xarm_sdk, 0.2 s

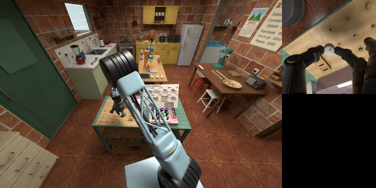R 656 226 968, 0 0 -100, 80 60 0, 23, tips 0 -23 175, 30 95 176, 0 22 177, -30 95 176. Base. Head -15 41. Camera 22 181 1765, 73 -20 -65, -27 -96 0
arm.set_servo_cartesian([655.9, 225.8, 968.0, 179.8, -0.2, 127.0])
arm.set_gripper_position(126)
arm.move_thumb(0.0, -23.4, 175.1)
arm.move_index(30.3, 94.7, 176.2)
arm.move_middle(0.0, 22.4, 177.1)
arm.move_ring(-30.3, 94.6, 176.1)
base.move(0.0, 0.0, 0.0)
head.move(-15.4, 40.6)

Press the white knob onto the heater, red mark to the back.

arm.set_servo_cartesian([642.7, 185.1, 973.8, 179.8, -0.2, 118.0])
arm.set_gripper_position(43)
arm.move_thumb(0.0, -1.7, 166.2)
arm.move_index(30.3, 94.3, 176.4)
arm.move_middle(0.0, -9.4, 162.7)
arm.move_ring(-30.3, 94.4, 176.2)
base.move(-0.1, 0.0, 0.0)
